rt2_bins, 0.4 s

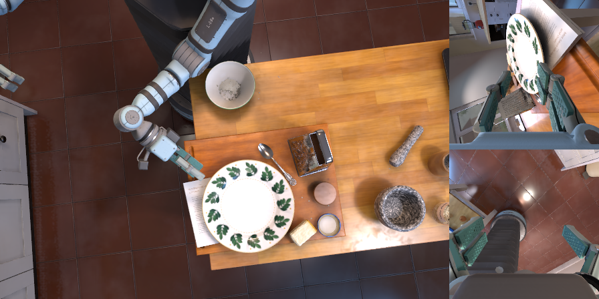R 553 -212 1126, 0 0 -100, 0 -100 0, 120. L 443 363 1065, 0 88 -47, -12 -47 -88, 45. Camera 441 465 2083, -9 -7 -99, -61 79 0

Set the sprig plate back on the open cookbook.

0 128 128 128 128 128 128 0 128 129 127 128 128 128 160
